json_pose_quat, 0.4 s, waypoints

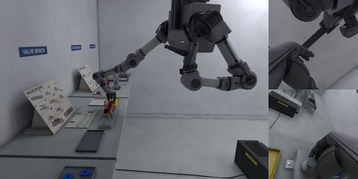R 423 -436 73, 0 -1 -100, -76 65 0, 21, tips 15 27 125, 22 64 125, 5 61 126, -11 40 66, -27 38 59. L 244 278 573, 76 -18 62, 61 -13 -78, 96, tips 15 12 123, 26 -105 124, 5 -106 125, -16 -106 122, -40 -102 103. Base. Camera 659 1066 545, -27 -93 -24, -96 27 1
{"right": {"position": [0.423, -0.436, 0.073], "rotation": [0.003, 0.416, -0.909, 0.003], "gripper": 0.021, "thumb": [0.015, 0.027, 0.125], "index": [0.022, 0.064, 0.125], "middle": [0.005, 0.061, 0.126], "ring": [-0.011, 0.040, 0.066], "little": [-0.027, 0.038, 0.059]}, "left": {"position": [0.244, 0.278, 0.573], "rotation": [0.563, -0.270, 0.341, -0.703], "gripper": 0.096, "thumb": [0.015, 0.012, 0.123], "index": [0.026, -0.105, 0.124], "middle": [0.005, -0.106, 0.125], "ring": [-0.016, -0.106, 0.122], "little": [-0.040, -0.102, 0.103]}, "base": [0.000, 0.000, 0.000]}

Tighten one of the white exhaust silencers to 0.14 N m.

{"right": {"position": [0.423, -0.437, 0.073], "rotation": [0.001, 0.019, -1.000, 0.004], "gripper": 0.002, "thumb": [0.016, 0.045, 0.119], "index": [0.021, 0.053, 0.122], "middle": [0.005, 0.054, 0.122], "ring": [-0.011, 0.040, 0.062], "little": [-0.027, 0.038, 0.056]}, "left": {"position": [0.244, 0.277, 0.573], "rotation": [0.562, -0.272, 0.344, -0.701]}}
